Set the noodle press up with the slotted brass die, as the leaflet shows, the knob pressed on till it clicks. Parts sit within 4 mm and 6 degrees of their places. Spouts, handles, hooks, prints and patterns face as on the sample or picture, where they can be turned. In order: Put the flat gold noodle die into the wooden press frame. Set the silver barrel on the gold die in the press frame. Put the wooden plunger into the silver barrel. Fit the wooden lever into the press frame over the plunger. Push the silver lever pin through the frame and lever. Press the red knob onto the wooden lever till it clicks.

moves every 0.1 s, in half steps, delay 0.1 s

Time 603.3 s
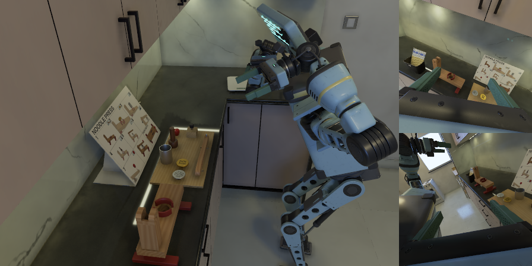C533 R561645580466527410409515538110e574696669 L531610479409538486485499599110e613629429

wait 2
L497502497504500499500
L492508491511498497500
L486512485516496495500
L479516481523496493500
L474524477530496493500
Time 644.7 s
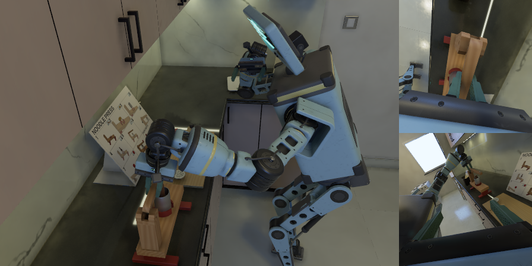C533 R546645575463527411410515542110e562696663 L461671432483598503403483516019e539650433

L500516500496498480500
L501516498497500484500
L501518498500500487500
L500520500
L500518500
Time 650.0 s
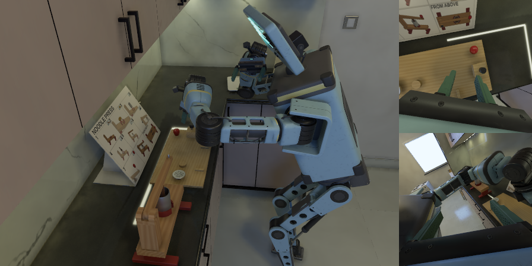C533 R546645575463527411410515542110e562696663 L482696584475595521559498581044e505655494

L524536567499520504500
L515534545501510503500
L506520521
L501508504
hold
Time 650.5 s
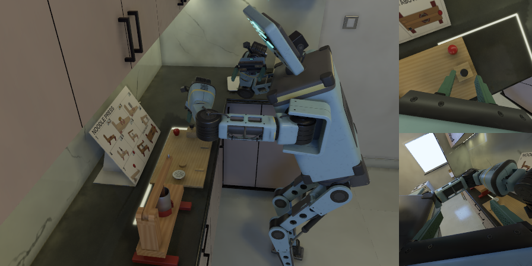C533 R546645575463527411410515542110e562696663 L486704597475594524569500572044e505659507

hold
L500510500
L498524499
L496536501
L494542504
L494538504
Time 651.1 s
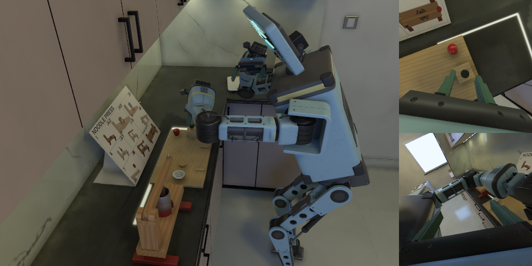C533 R546645575463527411410515542110e562696663 L486710597475594524569500573044e505663507

L496530505
hold
L500504500
hold
hold
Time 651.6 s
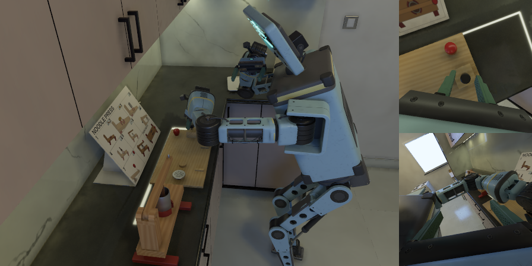C533 R546645575463527411410515542110e562696663 L485715598475594524569500572044e505665508

L500500500500500500460
L500500500500500500460
L500500500500500500460
L500500500500500500470
hold
hold
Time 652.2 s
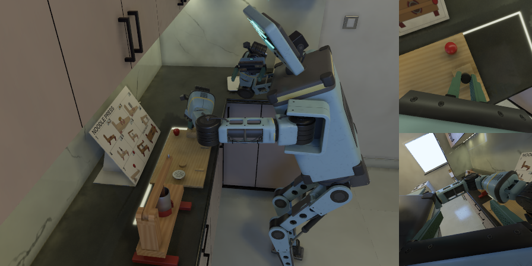C533 R546645575463527411410515542110e562696663 L485715598475594524569500572020e505665508

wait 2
L500484500
L500468500
L500458500
L500458500
L499452497
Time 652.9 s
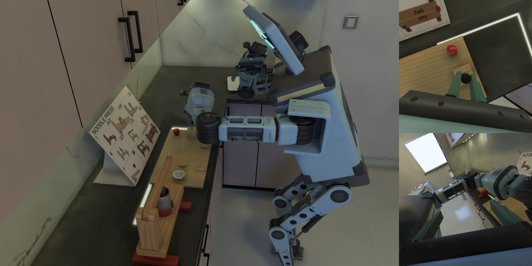C533 R546645575463527411410515542110e562696663 L485707598475594524569500572020e505661508

L494442492e500464494
L487432468e500460475
L479424443e501460452
L474426424503498505500
L474434418505496510500
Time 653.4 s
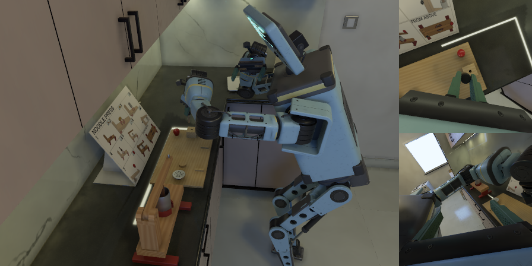C533 R546645575463527411410515542110e562696663 L482691589475594524569500573020e505653502

L473440414509494518500
L475442410512492523500
L476446406511490525500
L478448405511492525500
L481454403511492525500e540494402
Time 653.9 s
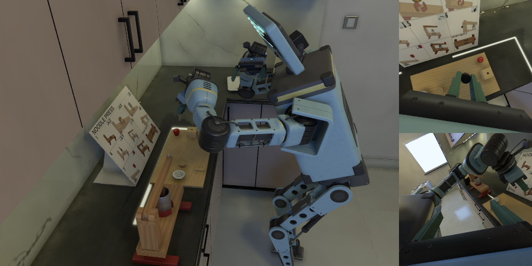C533 R546645575463527411410515542110e563696663 L474673561453583531563506578020e511649471

Re498500499 L484458402511492525500
L487460399511492525500
L490466396511492525500
L492464394513490525500
L494472395511490525500
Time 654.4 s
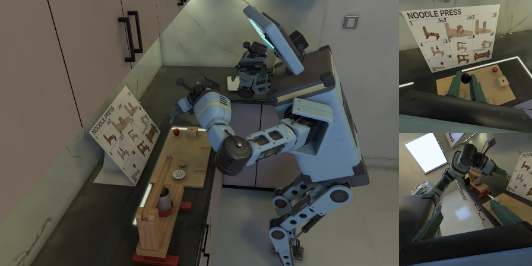C533 R546645575463527411410515542110e562696663 L471664536435567535555510583020e522651449

L499474394511492525500
L501480393511492525500
L504482390511492525500
L508486391511492525500
L511490390512492527500
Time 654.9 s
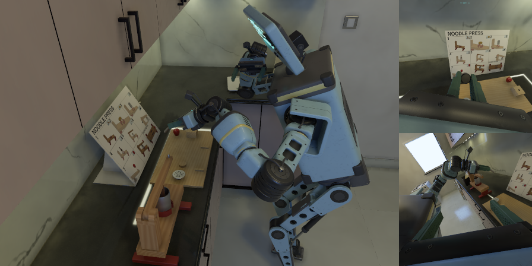C533 R546645575463527411410515542110e562696663 L471657504417544535544512589020e556657423

L514494391513492525500e633514459
L519498390511492525500e628520474
L521502391511490525500e625518486
L525508392511490525500e619516497
L526512395511492525500e610524504
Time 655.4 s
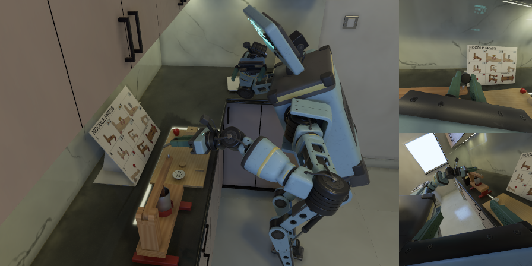C533 R546645575463527411410515542110e562696663 L476658475407519532534511593020e590661416

L528514395513492525500e599532511
L529520398511492525500e583538517
L529522398511492525500
L530526400511492525500
L530532402511492525500
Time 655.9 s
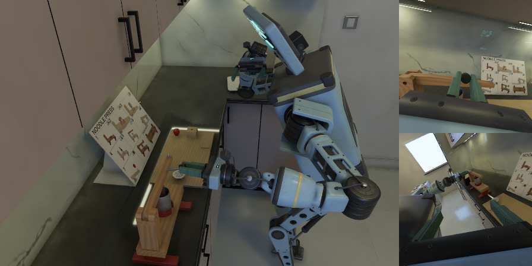C533 R546645575463527411410515542110e562696663 L483662449403496526525508596020e610669419

L530534400513492525500
L524538401513492525500e518538514
L515540402511492525500
L495536412508492521500
L476530425507494517500
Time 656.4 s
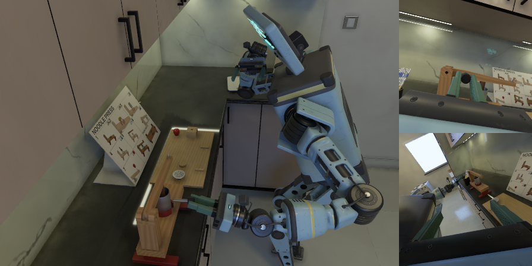C533 R546645575463527411410515542110e562696663 L488673420406469516516501599020e615682423

L466516449505496510500
L467504472
L480498489
hold
L500500500
